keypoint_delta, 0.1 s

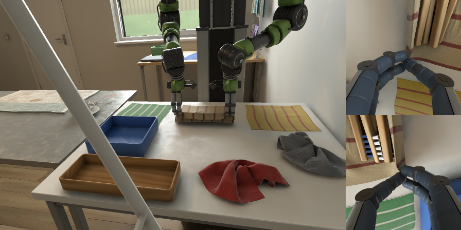R -6 390 874, -6 96 -27, -22 -28 -94, 0, tips 0 -6 145, 12 5 146, -12 4 146. L 210 389 825, -5 96 -27, 22 27 94, 0, tips 0 7 144, 12 -3 146, -12 -3 146. Base. Camera 451, -3 42 91, 100 7 0

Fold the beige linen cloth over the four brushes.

R504500519498499490496494482t500525485i500481490m500481490 L504500519497497486497495487t500477486i500518490m500518490 B500500500
